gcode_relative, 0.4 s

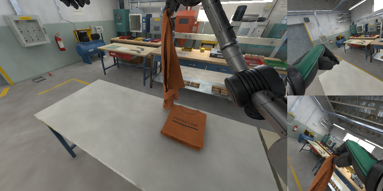R 729 -266 723, 74 6 -67, 67 3 74, 0, tips 16 39 124, 22 52 126, 3 48 125, -13 47 121, -27 49 109. L 506 62 744, 63 -22 -75, -75 -42 -51, 0, tips 9 -52 120, 20 -42 122, 3 -57 129, -13 -50 122, -27 -52 110. Base. Head -11 36. Camera 87 -18 713, 79 -16 -59, -20 -98 0

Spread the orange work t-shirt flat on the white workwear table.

T1 G91 G1 X22.8 Y-8.2 Z-15.2 A-0.2 B-1.7 C4.3 S0.0
T2 G91 G1 X-19.3 Y-40.3 Z-8.7 A-4.9 B1.7 C2.0 S0.4
T2 M100 (thumb) 0.3 -3.6 -1.4
T2 M100 (index) 0.8 2.1 -1.2
T2 M100 (middle) -0.3 0.6 -0.1
